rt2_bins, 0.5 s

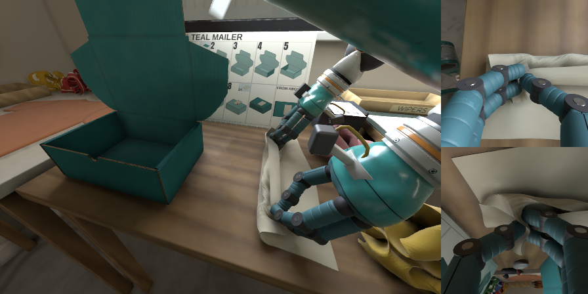R 562 -156 30, 14 51 -85, -96 28 1, 0, tips 0 4 142, 12 16 146, -12 17 145. L 324 -96 29, 15 52 -84, 96 -29 0, 0, tips 0 14 144, 12 3 145, -12 2 145. Base. Head 0 35. Camera 193 0 244, 82 0 -57, 0 -100 0

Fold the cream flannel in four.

0 131 140 162 105 134 128 255 128 128 128 128 128 128 128 128 128 131 142 161 105 135 127 255 128 128 128 128 128 128 128 128 128 128 128 128 128 128
